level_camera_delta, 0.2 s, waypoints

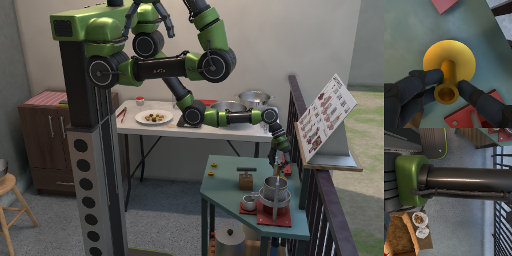R -138 193 1187, 0 100 0, 98 0 -20, 126, tips 0 -75 146, 12 74 147, -12 74 147. L 390 856 1513, 0 100 0, 64 0 -77, 14, tips 0 17 144, 12 -13 146, -12 -15 147. Base. Camera 1762, 0 40 92, 100 1 0

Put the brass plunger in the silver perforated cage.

R499500500500500500500 L484430513500500500486t500473486i500521490m500523489 B500500500
